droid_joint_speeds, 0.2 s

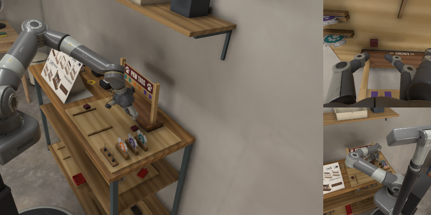R joints -31 70 -80 118 -63 -74 45, 564 -250 118, 31 -13 -94, 41 91 1, 42, tips 0 -34 176, 30 125 157, 0 31 178, -30 125 157. Torso joints 830. Base. Camera -377 -841 937, 75 33 -57, 47 -88 10

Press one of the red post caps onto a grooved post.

[0.15, 0.09, 0.17, 0.01, 0.18, 0.07, -0.22, 0.72, 0.000, 0.000, 0.000, 0.000, 0.000, 0.000, 0.000, 0.000, 0.000, 0.000, 0.000, 0.000, 0.000, 0.000, 0.000, 0.00]
